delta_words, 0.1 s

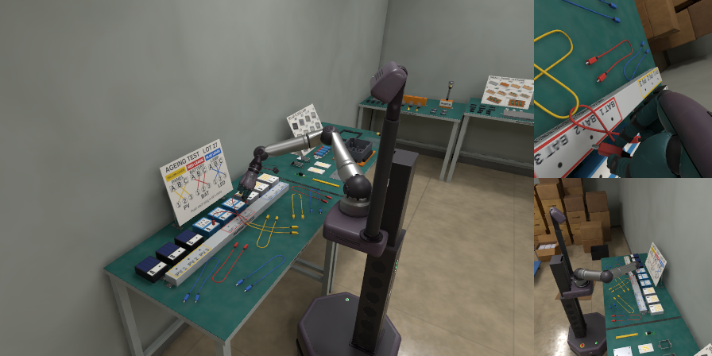R -109 899 1468, -38 92 5, -14 -1 -99, 1, tips 16 34 124, 16 57 126, 6 44 64, -10 43 57, -22 42 52. Base. Camera 1040, 0 47 88, 100 0 0

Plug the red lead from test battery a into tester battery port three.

R left 5 down 30 away 19 tipaway 1 ccw 6 tipleft 5 close 1t501508498i501492497m500500500r500500499l501499500 B500500500
